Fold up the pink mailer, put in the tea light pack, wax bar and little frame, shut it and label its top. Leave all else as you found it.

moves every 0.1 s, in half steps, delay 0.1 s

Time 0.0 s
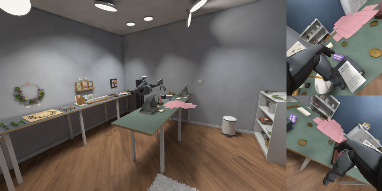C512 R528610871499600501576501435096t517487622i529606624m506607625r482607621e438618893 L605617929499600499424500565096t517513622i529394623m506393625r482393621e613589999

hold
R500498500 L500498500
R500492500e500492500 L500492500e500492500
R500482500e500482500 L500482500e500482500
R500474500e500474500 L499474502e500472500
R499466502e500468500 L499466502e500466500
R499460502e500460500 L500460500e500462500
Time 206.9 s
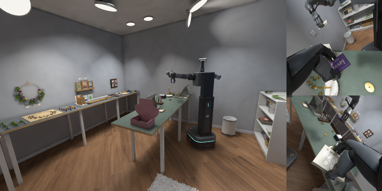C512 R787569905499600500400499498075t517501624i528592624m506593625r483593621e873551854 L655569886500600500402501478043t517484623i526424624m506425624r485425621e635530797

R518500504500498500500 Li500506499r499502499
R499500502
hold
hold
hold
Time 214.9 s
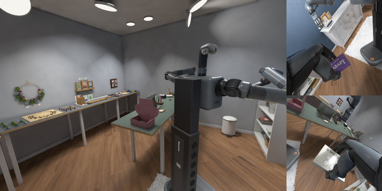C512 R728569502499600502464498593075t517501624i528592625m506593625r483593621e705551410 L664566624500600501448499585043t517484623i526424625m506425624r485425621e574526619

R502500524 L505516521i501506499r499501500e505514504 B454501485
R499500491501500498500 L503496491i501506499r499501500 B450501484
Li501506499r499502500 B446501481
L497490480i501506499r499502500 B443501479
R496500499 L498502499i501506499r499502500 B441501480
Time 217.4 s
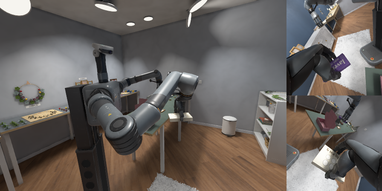C512 R542568408501600500507500600075t517501624i528593625m506593625r483592621e490552333 L535568545501600500489500599043t517484623i526424624m506425624r485425621e460535576

Ri501492500r499498500 L526506510i501506499r499502500 B431502478
Ri501492501r499498500 L510494508i501506499r499501500 B432502479
Ri501492501r499498500 L495490502i501506499r499501500 B434501480
Li501506500r499502500 B436501482
L484488469i501506500r499502500 B437501481
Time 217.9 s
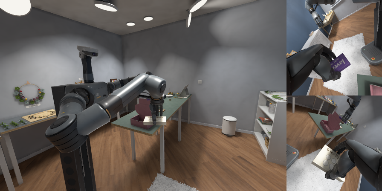C512 R507569404500600499515501599075t517502624i528593625m506593625r483593621e439551327 L513571541499600498498502600043t517484623i526424624m506425624r485425621e433533573

Ri501492501r499497500 L485486460i501506499r499502500 B440501480
Ri501492501r499497500 L493492474i501506499r499502499 B443501480
Ri501492501r499497500 L503502499i501506499r499502499 B445501482
Ri501492501r499497500 Li501506499r499502500 B448501483
R510492553i501492500r499497500 Li501506499r499501500 B451501485
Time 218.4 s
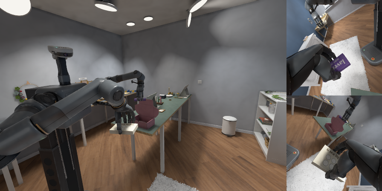C512 R468570387501600502523498597075t517502624i528593625m506593625r483592621e396550327 L485567523501600502506498600043t517484623i526424624m506425624r485425620e407530573

Ri501492500r499497500 L504516546i501506499r499501500 B454501488
Ri501492500r499497501 Li501506500r499502500 B457501488
Ri501492501r499497501 Li501506500r499502500 B461500489
Ri501492501r499497500 Li501506499r499502500 B464500489
Ri501492501r499498500 Li501507499r499502500 B467500489
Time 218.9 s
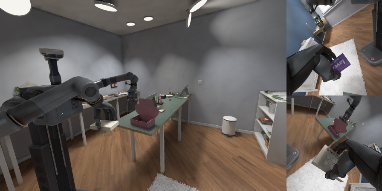C512 R442568394500600499528501596075t517502624i528593625m506593625r483592621e367551329 L466570529500600499510501599043t517484623i526424625m506425624r485425621e390530574

Ri501492501r499498500 Li501506499r499502499 B471500489
Ri501492501r499498500 Li501506499r499502499 B475500491
Ri501492501r499498500 Li501506499r499502500 B479500494
Ri501492500r499498500 Li501506499r499501500 B482500495
Ri501492500r499497500 Li501506499r499501500 B486500495
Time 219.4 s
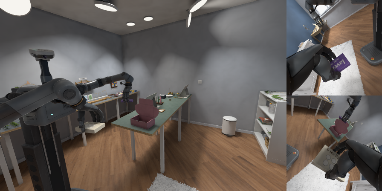C512 R426569393500600500531500595075t517502624i528593625m506593625r483593621e347551331 L454569527500600499514501599043t517484623i526424625m506425624r485425621e379530576

Ri501492500r499497500 Li501506499r499502500 B490500495
Ri501492501r499497500 Li501506500r499502500 B494500495
Ri501492501r499497500 Li501506500r499502500
Ri501492501r499497500 Li501506499r499502499
Ri501492501r499497501 Li501507499r499502499
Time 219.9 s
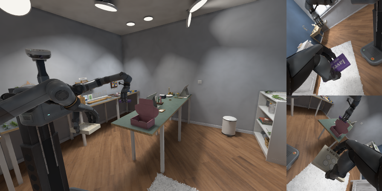C512 R422569391500600500532500595075t517502624i528592625m506593625r483592621e341551332 L451569525500600500515500599043t517484623i526424625m506425624r485425621e375530576

Ri501492501r499497501 Li501506499r499502500
Ri501492501r499497500 Li501506499r499501500
Ri501492500r499498500 Li501506499r499501500
Ri501492500r499498500 Li501506499r499502500
Ri501492500r499498500 Li501506499r499502500
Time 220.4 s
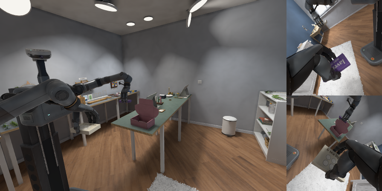C512 R422569391500600500532500595075t517502624i528592625m506593625r483593621e341551332 L451569525500600500515500599043t517484623i526424625m506425624r485425621e376530576

Ri501492501r499498500 Li501506500r499502500
Ri501492501r499498500 Li501506500r499502500
Ri501492501r499497500 Li501506499r499502500
Ri501492501r499497500 Li501507499r499502499 B503500505
Ri501492501r499497500 Li501506499r499502499 B509500513
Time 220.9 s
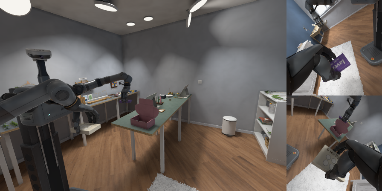C512 R422569391500600500532500595075t517502624i528593625m506593625r483592621e341551332 L451569525500600500515500599043t517484623i526424625m506425624r485425621e376530576

Ri501492501r499497500 Li501506499r499502500 B515500523
R508502503i501492501r499497501 Li501506499r499501500 B522501532
Ri501492500r499497501 L506502502i501506499r499501500 B528501540
Ri501492500r499497500 L503502503i501506499r499502500 B533501547
Ri501492500r499498500 Li501506499r499502500 B537502552
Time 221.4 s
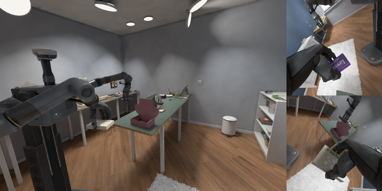C512 R440569402500600500521500598075t517501624i528592625m506593625r483592621e363551334 L454569538500600500503500600043t517484623i526424625m506425624r485425621e373530580

R499498502i501492501r499498500 Li501506500r499502500 B542502561
Ri501492501r499498500 Li501506500r499502499 B546503567
Ri501492501r499498500 Li501507499r499502499 B550503571
Ri501492501r499498500 L502502505i501507499r499502500 B552504575
Ri501492501r499497500 Li501506499r499501500 B554504578
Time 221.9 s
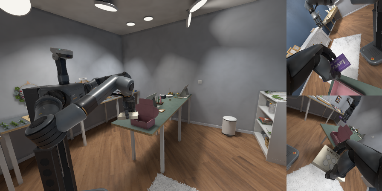C512 R475569431500600500497500600075t517502624i528593625m506593625r483593621e414551345 L455569567500600500479500598043t517484623i526424625m506425624r485425621e367530587

Ri501492501r499497500 Li501506499r499501500 B555504580
R497498503i501492500r499497500 Li501506499r499502500 B556504580
Ri501492500r499497500 Li501506499r499502500 B555504580
Ri501492500r499497501 Li501506499r499502500 B554504580
Ri501493501r499497501 Li501506499r499502500 B553504576
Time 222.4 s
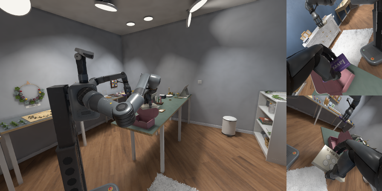C512 R507569478500600500466500594075t517501624i528592625m506593625r483592621e475551378 L446569602500600500450500587043t517484623i526424625m506425624r485425621e356529594

Ri501493501r499497500 Li501506499r499502499 B551504573
Ri501492501r499499500 Li501506500r499502499 B548504568
Ri501492501r499498500 Li501506500r499502500 B544503559
Ri501492501r499498500 Li501507499r499501500 B540502551
R516506474i501492501r499498500 L515492476i501507499r499501500 B535502547
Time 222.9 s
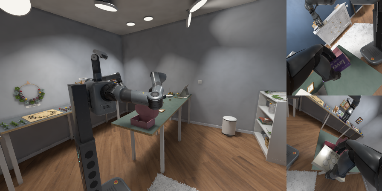C512 R519568528501600499443501582075t517502624i528593625m506593625r483593621e517551420 L428570631501600499429502571043t517484623i526424625m506425624r485425621e345529597

Ri501492500r499498500 Li501506499r499502500 B530502546
Ri501492500r499497500 Li501506499r499502500 B524502539
Ri501492500r499497500 Li501506499r499502500 B518501526
Ri501492501r499497500 L490504509i501506499r499502500 B512501513
R490496505i501492501r499497500 L493504508i501506499r499502500 B505501503
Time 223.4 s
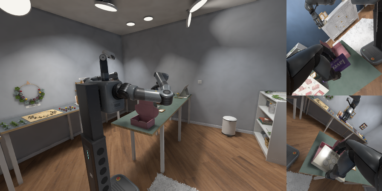C512 R525569550500600500432499573075t517502624i528592625m506593625r483592621e536551449 L420569639500600500420500560043t517484623i526424625m506425624r485425621e339529597

Ri501492501r499497500 Li501506499r499502499
Ri501492501r499497501 Li501506500r499502499
Ri501492501r499497501 Li501506500r499502499
R504502495i501492501r499497500 Li501507499r499501500
Ri501492500r499498500 Li501507499r499501500
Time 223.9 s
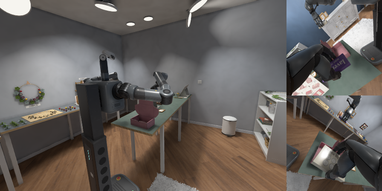C512 R524569551500600500432500573075t517502624i528593625m506593625r483593621e537551451 L420569640500600500420500560043t517484623i526424625m506425624r485425621e339530598

Ri501492500r499498500 Li501506499r499501500
Ri501493500r499498500 Li501506499r499501500
Ri501493501r499498500 Li501506499r499501500
Ri501492501r499498500 Li501506499r499501500
R501502498i501492501r499497500 Li501506499r499501500 B500500500
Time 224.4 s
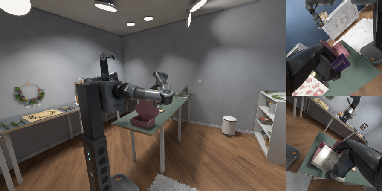C512 R523569551500600500432500573075t517502624i528593625m506593625r483593621e537551451 L419569641500600500420500560043t517484623i526424625m506424624r485424621e339530598

R489530513500498500500i501492501r499497500 Li501506499r499501500
R469566533500494500500i501492501r499497500 Li501506499r499501500
R458584544502490501500i501492501r499497500 Li501506500r499502500
R456586545502490501500i501492501r499497501 Li501506500r499502500
R456586544502492501500i501492500r499497501 Li501507499r499502500
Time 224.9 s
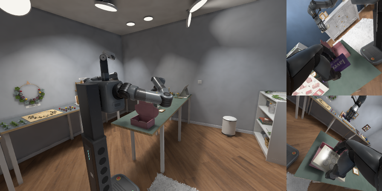C512 R517582559500600501428499570075t517502624i528593625m506593625r483592621e537557456 L419569641500600500420500560043t517484623i526424625m506424624r485425621e339530598

R457586542502492501500i501492500r499497500 Li501507499r499502500
R457586542502490501500i501492500r499498500 Li501507499r499502500
R458586544502490501500i501493501r499498500 Li501506499r499502500
R458588544502492501500i501493501r499498500 Li501506499r499502499
R461588543502492501500i501492501r499498500 Li501506499r499502499
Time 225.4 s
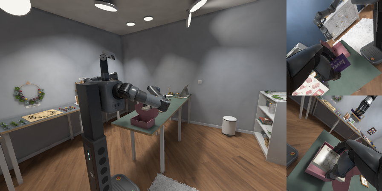C512 R504606571499600501423498563075t517502624i528593625m506593625r483593621e534569468 L420569641500600500420500560043t517484623i526424625m506424624r485425621e339530598

R468588541502492501500i501492501r499498500 Li501506499r499502500
R475586538500494500500i501492501r499497500 Li501506499r499501500
R492586533i501492501r499497500 Li501507499r499501500
R511588529i501492500r499497500 Li501507500r499502500
R514588520i501492500r499497500 Li501506500r499502500
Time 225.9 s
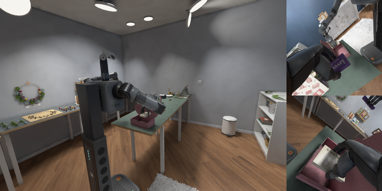C512 R498630582498600500419498559075t517502624i528593625m506593625r483593621e528579480 L419569641500600500420500560043t517484623i526424625m506424624r485425621e339530598

R513584511i501493500r499497501 Li501507499r499502500
R508580503i501493501r499497501 Li501507499r499502500
R503576499i501492501r499497500 Li501507499r499502499
R501566498i501492501r499499500 Li501506499r499502499
R501550498i501492501r499499500 Li501506499r499502500
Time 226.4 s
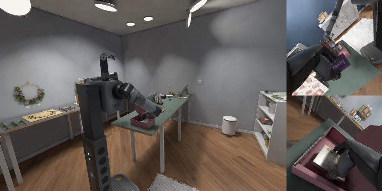C512 R500652584498600501419498559075t517502624i528593625m506593625r483592621e521585485 L420569641500600500420500560043t517484623i526424625m506425624r485425621e339530598

R503540499i501492501r499498500 Li501506499r499501500
R501538498i501492501r499498500 Li501507499r499501500
R501526498i501492501r499498500 Lt500487499i501507499r499502500
Ri501492501r499498500 Li501506499r499502500
Rt501514501i501493500r499498500 Li501506499r499502500
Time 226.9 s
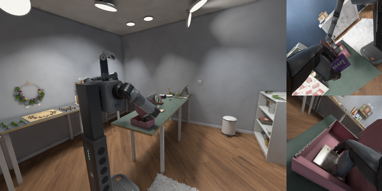C512 R500660585498600501420498559075t517501624i528592625m506593624r483593621e518588487 L419569641500600500420500560043t516484624i526424625m506425624r485425621e339530598

Ri501493500r499498500 Li501506499r499502500
Rt501512501i501494500r499498500 Li501506499r499502499
Rt500505500i500498500m500499500r500499500 Li501506499r499502499
R501508496t499500500i500500501m500501500r500501500 Lt501486498i501506499r499502500
Rt500499500i500501501r500502500 Li501506499r499501500
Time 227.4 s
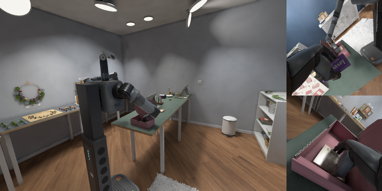C512 R500660585499600501420498559076t517500623i528593625m506593624r483593621e518588487 L419569641500600500420500560043t516484624i526424625m506425624r485425621e339530598

Rt500499500i500502500m500502500r500502500 Li501506499r499501500
Rt501498500i500502500m500503500r500503500 Li501506499r499502500
Rt500495500i500504500m500505500r500505500 Li501506500r499502500
Rt500494500i501506500m500506500r499506500 Li501506500r499502500
R503500499t500496500i500503500m500504500 Li501506499r499502500
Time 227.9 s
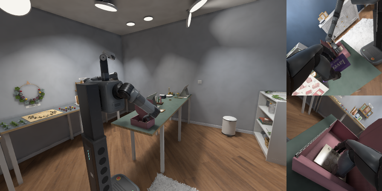C512 R500661584498600501420498559086t516495623i528598625m506598624r483598621e518589487 L419569641500600500420500560043t516484624i526424625m506424624r485425621e339530598

Rr500502500 Li501507499r499502499
Li501506499r499502499
Ri500501499 Li501506499r499502500
Lt502486498i501506499r499501500
Ri500501500 Li501506499r499501500
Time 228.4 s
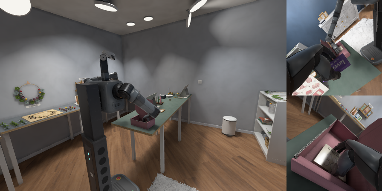C512 R500661585498600501420498559091t516493623i528600625m506600624r483601621e518589487 L419569641500600500420500560043t516484624i526424625m506424624r485425621e339530598

Li501506499r499502500
Li501507499r499501500
Lt501487498i501507499r499501500
Li501507499r499502500
R501502496 Li501507499r499502500
Li501507499r499502500
Li501507499r499502499
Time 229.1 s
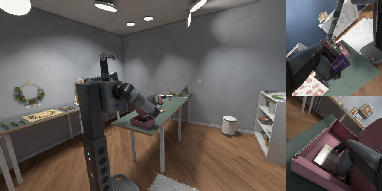C512 R500661584498600501420498559091t516493623i528600625m506600624r483601621e518589487 L419569641500600500420500560043t517484624i526424625m506424624r485425621e339530598

Li501507499r499502499
Li501507499r499502500
R501492498 Li501506499r499501500
R501468498e513486499 Lt500487498i501506499r499501500
R502442501e521478495 Li501506499r499501500
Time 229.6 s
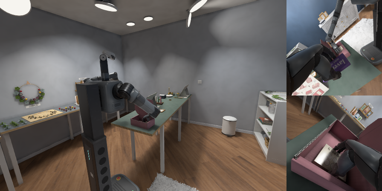C512 R500660584498600501420498559091t516493623i528600625m506600624r483601621e518588486 L419569641500600500420500560043t517484624i526424624m506425624r485425621e339530598

R502422501e524476494 Li501507500r499501500
R499410497e525474490 Li501507500r499502500
R495404490 Li501507499r499502500
R493402485 Li501506499r499502500
R490406475 Li501506499r499502499
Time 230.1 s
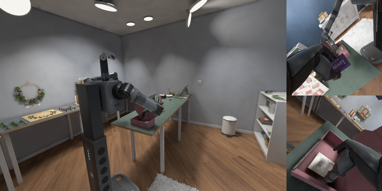C512 R500639584499600501420498559091t516493623i528600625m506600624r483601621e525582482 L419569641500600500420500560043t516484624i526424625m506424624r485425621e339530598

R495408466 L512508490i501506499r499502499
R513412460500504500500 L540532468i501506499r499502500
R529414455500506500500 L562554448i501506499r499501500
R538418454499508502500 L573560441i501506499r499501500
R543420454499508502500 L573558441501500498500i501506499r499502500
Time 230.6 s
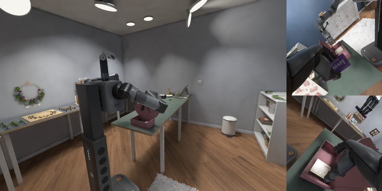C512 R501614575499600502421499561091t516493623i528600625m506600624r483601621e531574472 L426576635500600500420500560043t516484624i526424625m506424624r485425621e340533599

R543422454497508501500 L572558443i501506499r499502500
R543422454498508499500 L570560443t501486498i501506499r499502500
R544422455498508499500 L569560444i501506499r499502500e526540516
R544422455497508501500e512452466 L569560444501498498500i501506500r499502499
R546420455499508502500 L572560443i501506500r499502499
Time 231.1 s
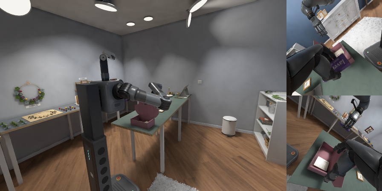C512 R512592562500600501426499567091t516493623i528600625m506600624r483601621e536563460 L445592620500600500420500560043t516484624i526424624m506424624r485425621e346545604

R547420453500508500500 L573560441499500497500i501507499r499502500
R545422453498508499500 L570562443i501507499r499501500
R536434460498506499500 L569562444i501506499r499501500
R521466478 L569564446i501506499r499502500
L567568452501498498500i501506499r499502500
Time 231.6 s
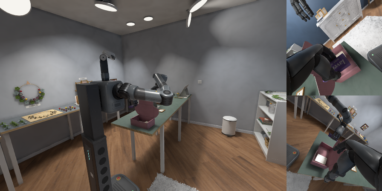C512 R523571551500600501431500573091t516493623i528600625m506600624r483601621e537551450 L464609604501600499420501560043t516484624i526424625m506424624r485425621e359560607

R502502501 L564572460i501506499r499502500
L554576475501500498500i501506499r499502500
L539582497i501506499r499502500
R501502496500502500500 L526588512t502486498i501506499r499502499
L516588514i501506499r499502499
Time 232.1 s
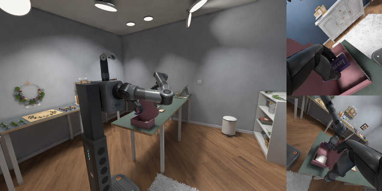C512 R524570550500600500431500573091t516493623i528600625m506600624r483601621e537551450 L479628596501600499420502559043t516484624i526424625m506424624r485425621e373574606

L507584511i501506499r499502500
L502582505i501507500r499501500
L502574501i501507500r499501500
L501558498t500487498i501507499r499501500
L499544497i501507499r499501500
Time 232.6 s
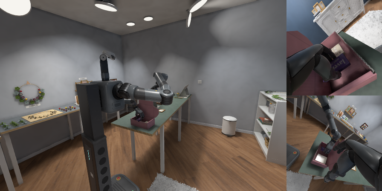C512 R524570550500600500432500573091t516493623i528600625m506600624r483601621e537551450 L481650599501600499419502559043t517484624i526424625m506424624r485425621e378582601

L501540498i501507499r499501500
L500532500i501506499r499502500
L500516500i501506499r499502500
L503504499i501506499r499502500
Li501506499r499502499
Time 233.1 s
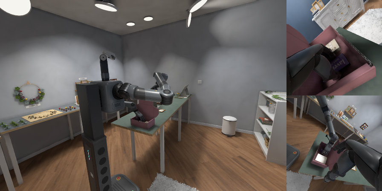C512 R524570550500600500432500573091t516493623i528600625m506600624r483601621e537551450 L481660599502600499419502559043t517484624i526424625m506424624r485425621e380585599

Li501507499r499502499
L501500498t501492499i501504499m500503499r499501500
Lt500499500i500501500m500501500r500500501
Lt500501500i500499500m500499500r500499500
Lt500501500i500498500m500498500r500498500
Lt500501500i500498500m500498500r500497500
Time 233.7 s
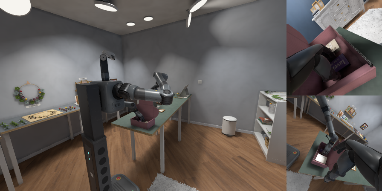C512 R524570550500600500432500573091t516493623i528600625m506600624r483601621e537551450 L481660599502600499419502559047t517486624i526423625m506423625r485424621e380585599

Lt500502500i500497500m500497500r500497500
Lt500506500i501494500m500494500r499493500
Lt500504500m500494500
hold
hold
hold
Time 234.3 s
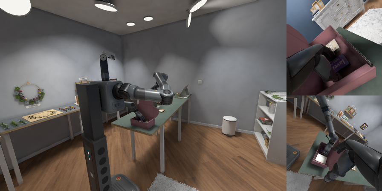C512 R524570550500600500432500573091t516493623i528600625m506600624r483601621e537551450 L481660599502600499419502559058t516490624i527416625m506416625r484416621e380585599

hold
L503474499
L503446499
L502424501e481466523
L501412498
L498404493
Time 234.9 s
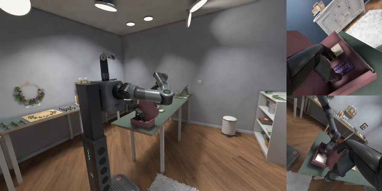C512 R524570550500600500432500573091t516493623i528600625m506600624r483601621e537551450 L481647599502600499419502559058t516490624i527416625m506416625r484416621e378581601

L492402486
L485404482
L481404482
L477404494
L472406507
